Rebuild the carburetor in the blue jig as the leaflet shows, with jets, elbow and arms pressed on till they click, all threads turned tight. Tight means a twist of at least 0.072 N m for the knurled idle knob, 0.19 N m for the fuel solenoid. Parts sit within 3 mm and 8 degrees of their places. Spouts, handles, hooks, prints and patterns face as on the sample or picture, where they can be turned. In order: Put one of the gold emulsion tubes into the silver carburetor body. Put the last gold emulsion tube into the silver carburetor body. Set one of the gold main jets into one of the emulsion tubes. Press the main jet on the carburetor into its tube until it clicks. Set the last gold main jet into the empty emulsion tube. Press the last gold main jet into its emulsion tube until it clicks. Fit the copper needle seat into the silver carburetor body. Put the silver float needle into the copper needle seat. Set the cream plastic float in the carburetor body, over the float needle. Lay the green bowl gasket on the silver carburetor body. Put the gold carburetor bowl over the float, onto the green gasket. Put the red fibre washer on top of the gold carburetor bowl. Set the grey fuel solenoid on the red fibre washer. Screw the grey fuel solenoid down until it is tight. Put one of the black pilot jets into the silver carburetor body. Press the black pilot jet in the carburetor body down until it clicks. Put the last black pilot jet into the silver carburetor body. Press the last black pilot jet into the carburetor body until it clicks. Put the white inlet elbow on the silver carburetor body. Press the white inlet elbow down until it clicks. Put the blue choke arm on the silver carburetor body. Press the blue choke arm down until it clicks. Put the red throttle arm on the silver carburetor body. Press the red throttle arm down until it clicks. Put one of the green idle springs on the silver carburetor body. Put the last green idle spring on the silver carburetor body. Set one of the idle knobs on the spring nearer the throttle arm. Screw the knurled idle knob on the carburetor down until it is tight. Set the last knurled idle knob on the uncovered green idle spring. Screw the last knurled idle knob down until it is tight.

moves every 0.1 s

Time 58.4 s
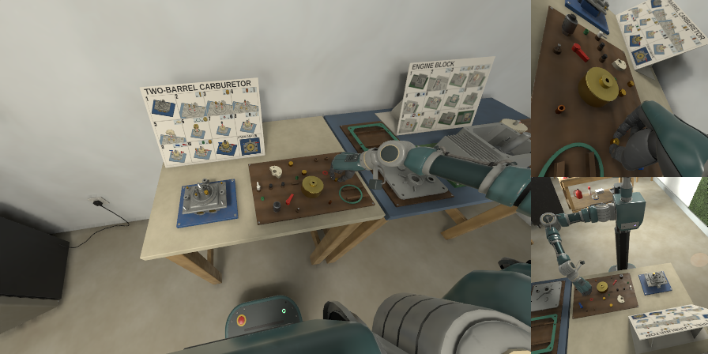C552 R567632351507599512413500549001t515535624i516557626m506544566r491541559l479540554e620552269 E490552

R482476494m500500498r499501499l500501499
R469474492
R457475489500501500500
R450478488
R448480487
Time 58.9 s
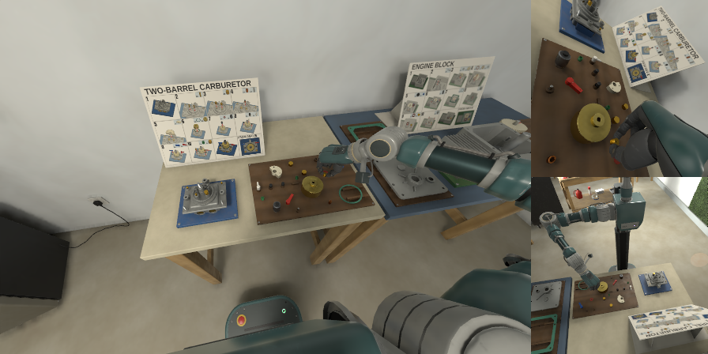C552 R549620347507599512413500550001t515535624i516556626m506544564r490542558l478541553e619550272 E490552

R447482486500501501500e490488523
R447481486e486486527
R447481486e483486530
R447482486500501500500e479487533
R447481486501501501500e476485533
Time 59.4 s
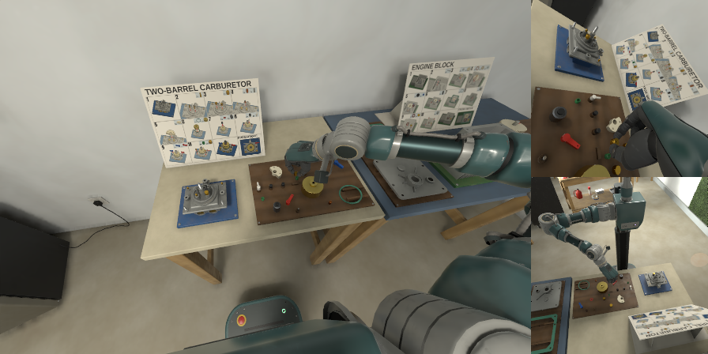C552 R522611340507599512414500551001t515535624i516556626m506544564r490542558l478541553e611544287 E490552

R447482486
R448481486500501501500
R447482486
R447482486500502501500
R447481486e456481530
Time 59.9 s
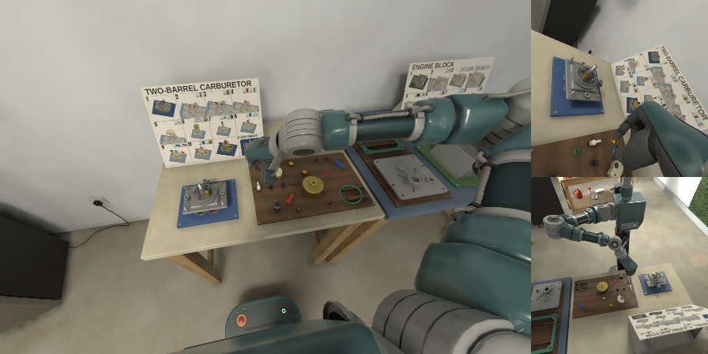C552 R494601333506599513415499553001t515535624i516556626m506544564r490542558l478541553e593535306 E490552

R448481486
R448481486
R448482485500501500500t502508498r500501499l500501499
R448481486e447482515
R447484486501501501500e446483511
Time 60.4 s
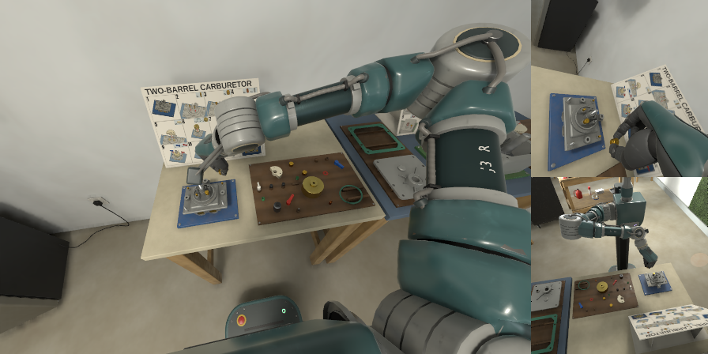C552 R470592327507599513416499554001t515535624i516557626m506544564r490542557l478541552e565525318 E490552

R447490486
R455508488500501501500
R469531492
R484543496e476525509
R494542498501501500500e485523507
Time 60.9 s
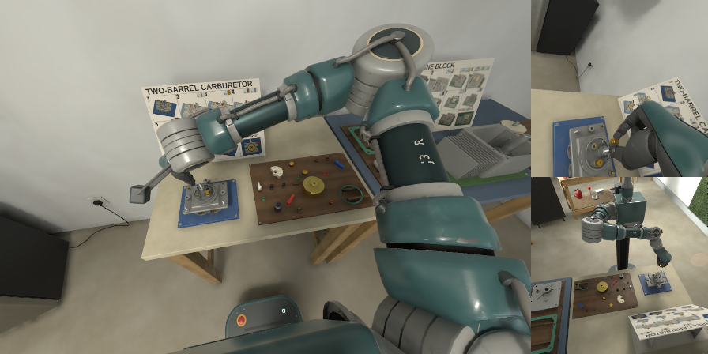C552 R448600322506599513417498555000t516535624i516557626m506544564r490543557l478542552e543529323 E490552

R499532498e492519505
R500522498
R500513499
R499506500
R499502500500501500500
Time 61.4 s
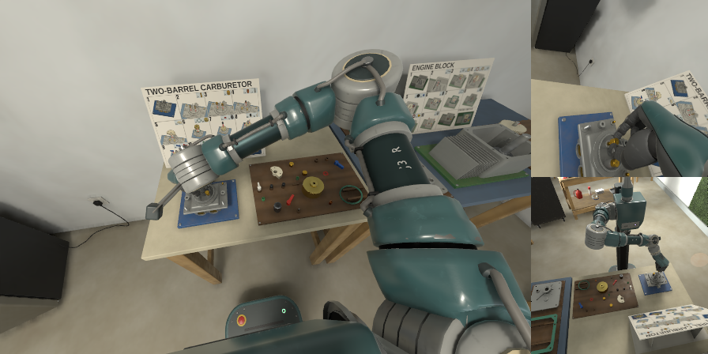C552 R448610322506599514417498556000t516535624i516557626m506544564r490543557l478542552e541536324 E490552

hold
hold
hold
R500501500
R500503501
R499504501
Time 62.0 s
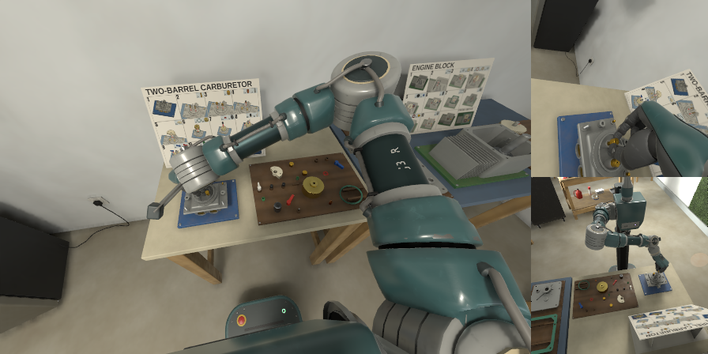C552 R448612322506599513417498556000t516535624i516557626m506544564r490543557l478542552e541537324 E490552

R499503501
R499503500
R499502500
R499502499
hold
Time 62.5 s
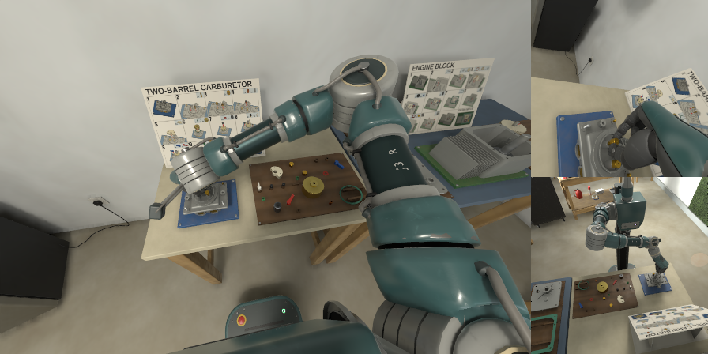C552 R448613323506599513417498556000t516535624i516557626m506544564r490543557l478542552e541538325 E490552

R500502499
R499503499
R499503499
hold
hold
hold
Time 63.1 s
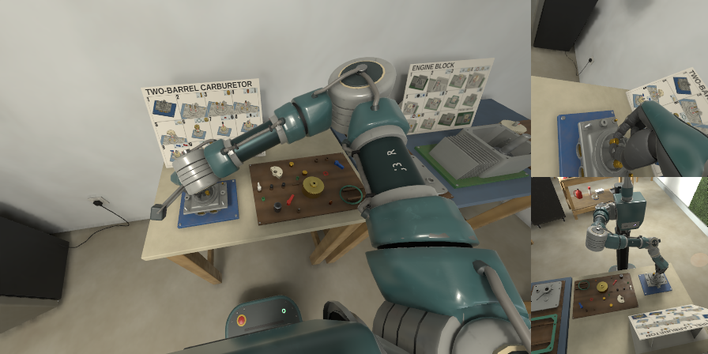C552 R448614323506599513417498556000t516535624i516557626m506544564r490543557l478542552e541539325 E490552

Rt500503499i500496499
Rt500501500i500499500
Rt500499500i500501500
Rt500498500i500502500
Rt500498500i500502500
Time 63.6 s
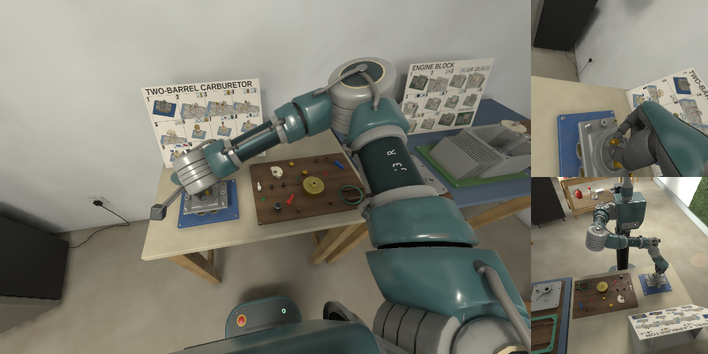C552 R448614323506599513417498556003t515533624i516559626m506544564r490543557l478542552e541539325 E490552

Rt501497500i500503500
Rt500498500i499504500m500500502r500499502l500499501
Rt500499500m500499505r500500503
Rm500500504r500500504l501498503
Rm500500502r500499503l501499503
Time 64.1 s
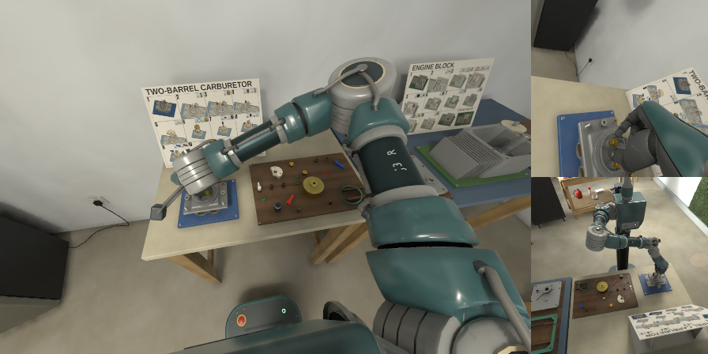C552 R448614323506599513417498556007t516531624i515563626m506544568r490542561l478540554e541539325 E490552

R499501498m500500502r500500502
Rt499501500m500500502r500500502l500500502
Rm500500502r500500502
R500499499m500500502r500500502l500500502
R500497499m500500502r500500502
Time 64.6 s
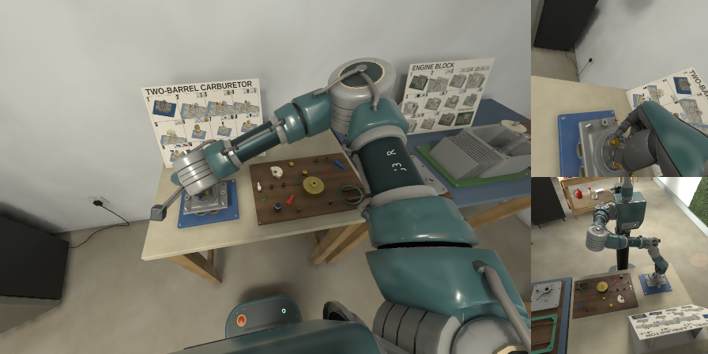C552 R448614323506599513417498556006t515532624i515563626m506543571r490542564l478540557e541539325 E490552

R499495499m500500502l500500502
R499493499m500500502r500499501
R499492499m500500502r500499501l501500501
R499493499
Rr500499501
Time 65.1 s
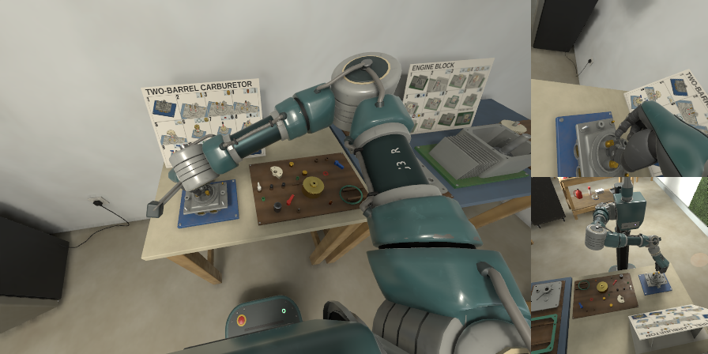C552 R447611323506599513417498556006t515532624i515563626m506543574r490541565l479540559e541537324 E490552

R500499499l500499501
hold
hold
R498500499t500505500i501493500
hold
R498501498t500505500i501492500
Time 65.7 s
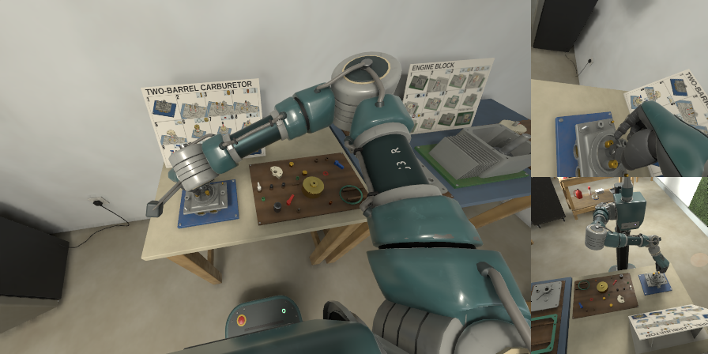C552 R447611323506599513417498556001t515535625i516558626m506543574r490540566l478539560e541537324 E490552

R499502498t500505500i501493499
Rt500505500i501494499
R500502499t500505500
R500505499t500503499i500497499e499501500
R499507499t501507497i501492497m500500499r500500498l501501499e497502500
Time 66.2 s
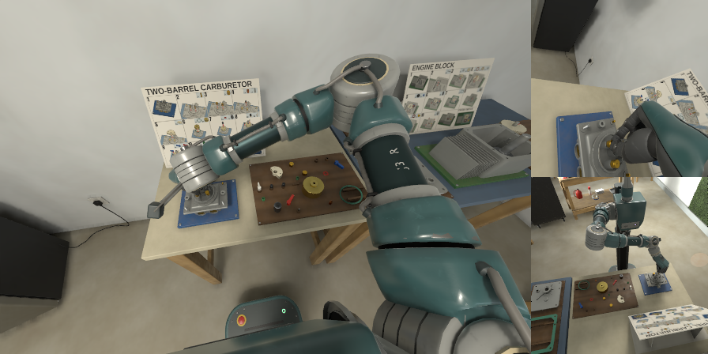C552 R447612323506599513417498556000t515540625i517552626m506543574r490540566l478539560e541537325 E490552

R499508499m500500497r500500497l501501498
R499511499t501512496i502488496r500500497l501500497
R500513499t502514495i502486495m500500497r500500497l500500497
R500516499m500500497r500500497
R500516500m500500497r500500497l501500498
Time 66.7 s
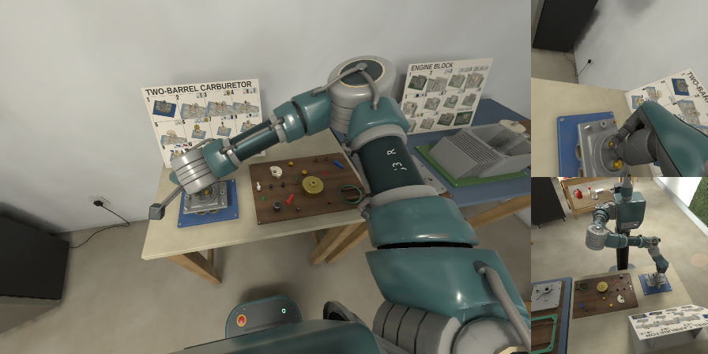C552 R446613324505599514417496556000t513542623i517548625m506543570r490540562l479539556e539538326 E490552

Rm500500497r500500497l501501498
Rm500500497l501501498
Rm500500497r500501497l500500498
R500514500l500500498
R500507500t503507498i501495498m500500501r500500501l500499500
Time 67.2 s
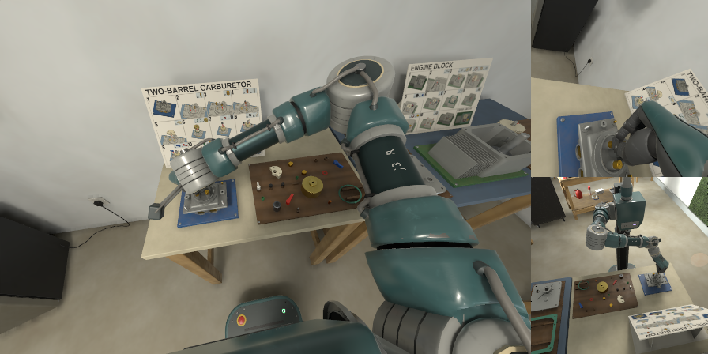C552 R446613324506599514417497556000t513542623i517548625m507544565r490540558l479540553e539538326 E490552

R500498500t503497500i499506500m500500506l500500503
R500492500t502490501i498514501m500499507r500500505l500499504
R501485499t502490501i498514501m500500506r500500504
R505473497500501500500m500500502e508481496
R511466497499503501500m500501502r500500502l500500502e514476494
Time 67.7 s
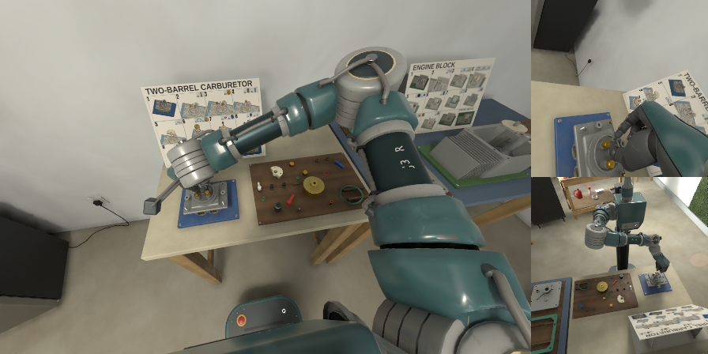C552 R448606323507599513418498557005t515532624i515561626m507543573r491540563l478539557e542533324 E490552

R525472499498506501500r500500502e529482494
R540483501497507501500i500501500e542490493
R550497502497507502500r500500502l501500502e551501492
R552508502498507502500e552508490
R552515501498507501500e551512487
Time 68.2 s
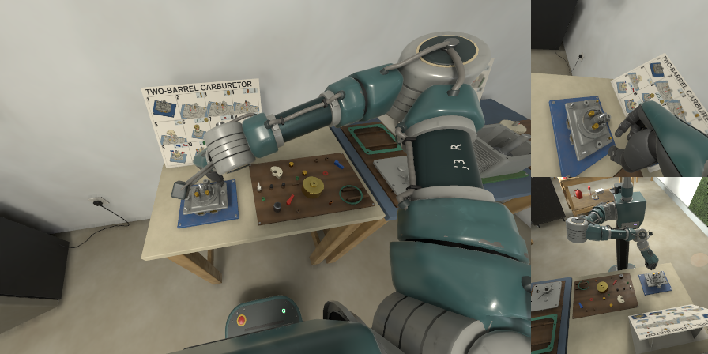C552 R469600324504600508425498567007t515531624i515562626m507544574r491540566l479539560e564530320 E490552

R551515501497507501500
R551514502497507501500
R551514502498508502500
R552514501498508502500e553515467
R552514501498507501500e550514462
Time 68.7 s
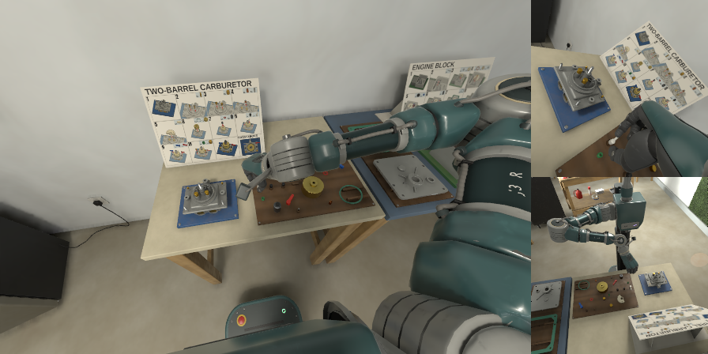C552 R497608325501600503435499576007t515531624i515563626m507544574r491540566l479539560e593538307 E490552

R551514502498507501500e549516457
R551515502498507502500e544518452
R552514502498507502500
R552513501498507502500
R552514501498507502500
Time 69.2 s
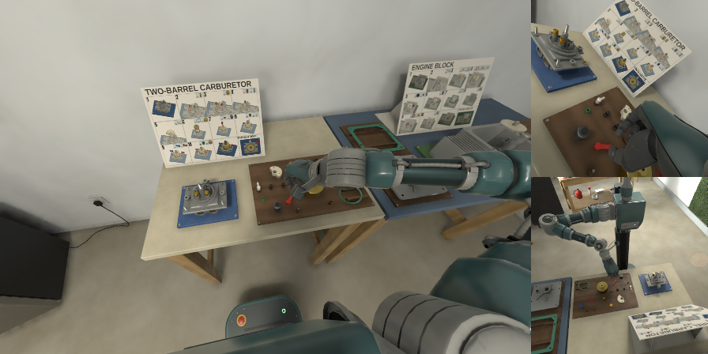C552 R524615326497600499446499584007t515531624i515563626m507544574r491540566l479539560e615548281 E490552

R552514501499507502500
R552514501499508502500
R551514500498508502500
R545514501498507502500
R536513501499507502500e504509467
